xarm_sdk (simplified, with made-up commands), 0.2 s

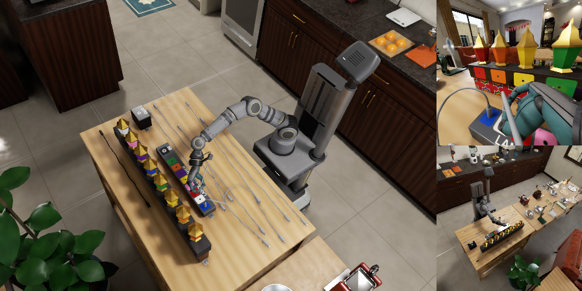R 635 54 90, -8 74 -67, 99 10 0, 2, tips 14 27 91, 19 47 92, 6 37 53. Base. Camera 1065 677 1444, -38 -46 -80, -82 58 5
arm.set_servo_cartesian([635.4, 54.3, 89.9, 179.8, -47.8, 96.2])
arm.set_gripper_position(24)
arm.move_thumb(14.5, 27.5, 90.7)
arm.move_index(19.0, 47.3, 92.5)
arm.move_middle(5.5, 37.4, 52.8)
base.move(0.0, 0.0, 0.0)

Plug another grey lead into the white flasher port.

arm.set_servo_cartesian([645.1, 68.2, 75.4, 179.5, -49.6, 96.3])
arm.set_gripper_position(0)
arm.move_thumb(16.9, 37.3, 86.4)
arm.move_index(17.5, 38.5, 86.8)
arm.move_middle(5.5, 36.9, 53.1)
base.move(0.0, -0.2, 0.0)
